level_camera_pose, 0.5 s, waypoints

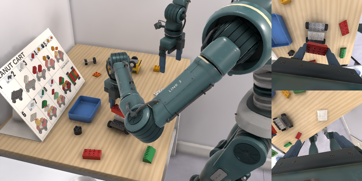R 143 626 1039, 0 100 0, 61 0 79, 110. L -54 734 880, -1 100 -1, 80 0 -59, 63. Base. Camera 840, 0 59 81, 100 -1 0
R536657510500600500561500579110 L486684470499600499580500441063 B500500500

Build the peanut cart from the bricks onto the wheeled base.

L485690469500600499588500452050
